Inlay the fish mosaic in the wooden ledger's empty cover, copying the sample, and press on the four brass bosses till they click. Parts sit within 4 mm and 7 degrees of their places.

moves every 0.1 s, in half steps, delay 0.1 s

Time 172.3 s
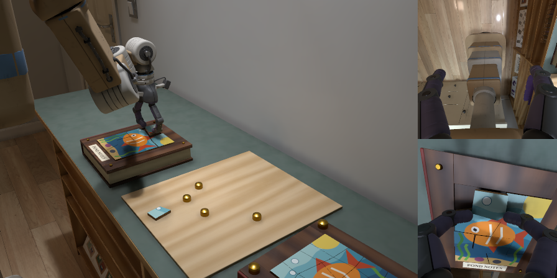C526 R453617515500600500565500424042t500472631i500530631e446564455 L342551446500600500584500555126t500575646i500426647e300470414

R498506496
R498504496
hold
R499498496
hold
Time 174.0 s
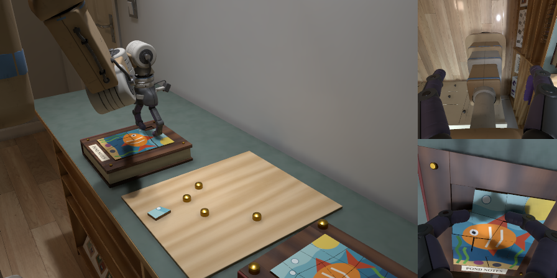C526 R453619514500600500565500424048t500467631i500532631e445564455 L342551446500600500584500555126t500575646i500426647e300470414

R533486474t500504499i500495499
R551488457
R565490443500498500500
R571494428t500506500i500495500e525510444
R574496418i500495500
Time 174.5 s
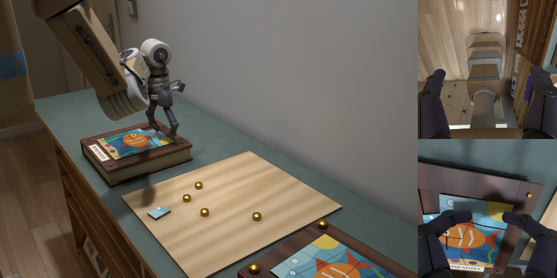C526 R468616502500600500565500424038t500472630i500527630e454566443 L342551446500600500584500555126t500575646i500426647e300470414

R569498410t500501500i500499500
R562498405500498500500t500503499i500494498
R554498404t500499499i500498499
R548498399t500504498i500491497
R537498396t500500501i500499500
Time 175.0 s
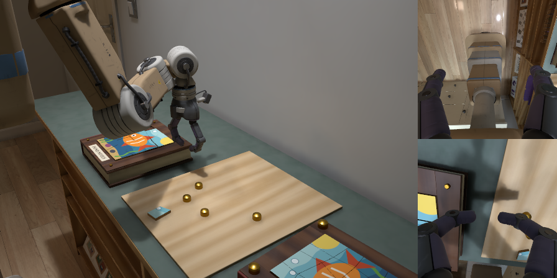C526 R485616476499600501566501425028t500476629i500521629e457567423 L342551446500600500584500555126t500575646i500426647e300470414

R528498391498498498500t500504499i500494498
R520498389t500499501i500504502
R510498388t500499501e458500437
R498498387e448500438
R495500396498498500500e455496447
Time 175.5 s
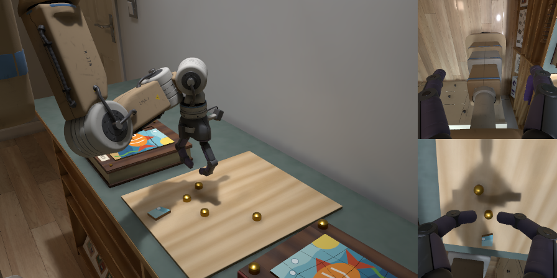C526 R489616446500600501567501426028t500477630i500522630e447567404 L342551446500600500584500555126t500575646i500426647e300470414

R498500405
R492498424
R479498448
R476498467e484490472
R484498482e499490480
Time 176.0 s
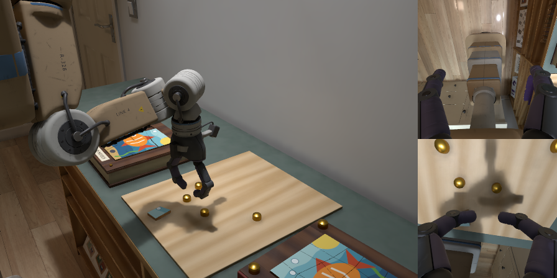C526 R486616428500600500567500426029t500477630i500522630e438565394 L342551446500600500584500555126t500575646i500426647e300470414

R491500493e503494490
R498498496
hold
R500498498
hold
B504503500
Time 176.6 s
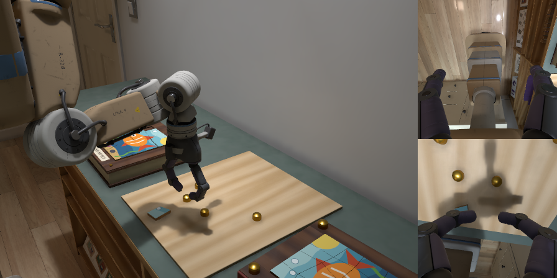C526 R485616427500600500567500426029t500477630i500522630e438564393 L342551446500600500584500555126t500575646i500426647e300470414

B512512501
B521521501
B526525501
B524523501
B516515500
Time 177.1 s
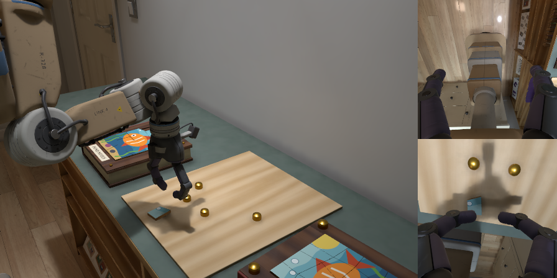C526 R473616430500600500568500426029t500477630i500522630e427564395 L330551448500600500584500555126t500575646i500426647e288470417

hold
hold
hold
R498496500500498500500
hold
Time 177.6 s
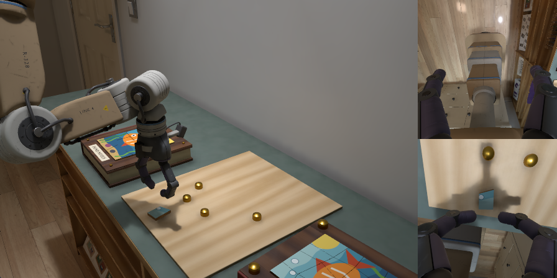C526 R469617431499600500567500426029t500477630i500522630e422564397 L327551449500600500584500555126t500575646i500426647e284470418

R494496499
hold
hold
hold
hold
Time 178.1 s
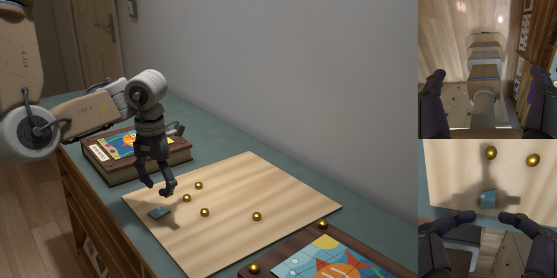C526 R468616432500600500568500427029t500477630i500522630e422564397 L326551449500600500584500555126t500575646i500426647e284470418

R498512496
R499528496e478516531
R502536498e469522544
R502538498e468522548
R500532498500500498500e473516544
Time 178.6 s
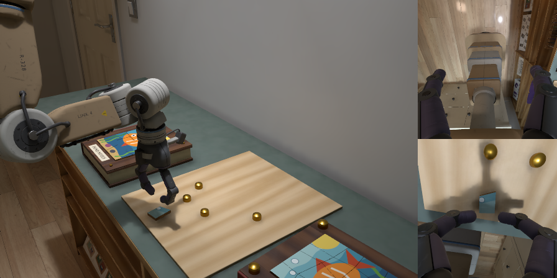C526 R469622431499600500568500427029t500477630i500522630e418567403 L325551449500600500584500555126t500575646i500426647e284470418

R499526496e479510539
R499520496
R498516498
R500510498
R499506496
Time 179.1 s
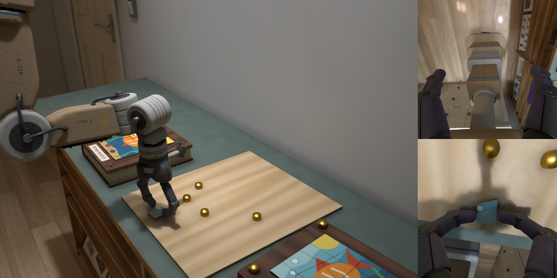C526 R469630432500600500568500427029t500477630i500522630e413571414 L325551449500600500584500555126t500575646i500426647e284470418

hold
hold
hold
Rt500506500i500495500
hold
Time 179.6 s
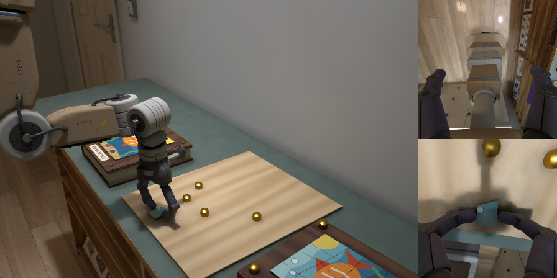C526 R469631431500600500568500427029t500477630i500522630e412571414 L325551449500600500584500555126t500575646i500426647e284470418

hold
Rt500502498i500496498
R500498498i500495498
R500496498t500503498i500494497
R500492498t500504498
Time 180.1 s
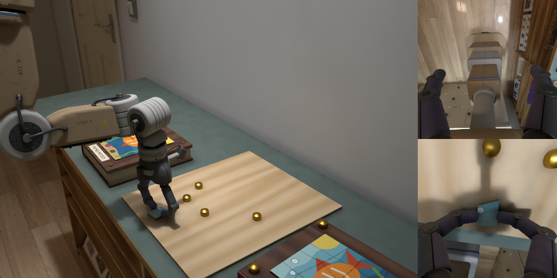C526 R469630431500600500568500427023t500480630i500520631e412571414 L325551449500600500584500555126t500575646i500426647e284470418

R500486498t500505498i500493497
R500480498
R499478496t500506497i500491496
R499478496
R500482498t500507497i500489495
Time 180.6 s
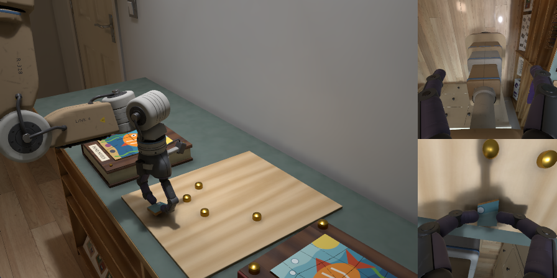C526 R469626431500600500568499427023t500480630i500520630e414569409 L325551449500600500584500555126t500575646i500426647e284470418

R500488498
R500492498t500508496i500488494
Rt500509496i500487494
Rt500509495i500486493
hold
R500498498500498500500t500510494i500484492
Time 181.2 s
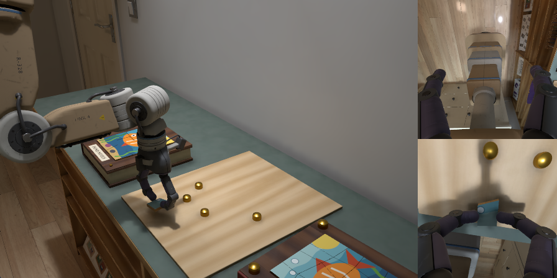C526 R469624431500600500568500427023t500480630i500520630e415569407 L325551449500600500584500555126t500575646i500426647e284470418

R509498505500492500500
R518496512500482500500
R523494523502468500500
R527492537502456500500
R523488553500448500500
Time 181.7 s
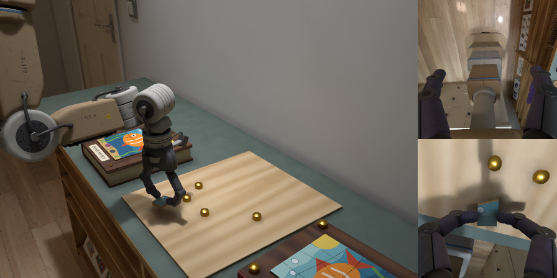C526 R473624436500600500580500441023t500480630i500520630e419570410 L325551449500600500584500555126t500575646i500426647e284470418

R514484565500440500500
R513480569500438500500
R515478571502438500500
R513478571502438500500
R507480570502440500500
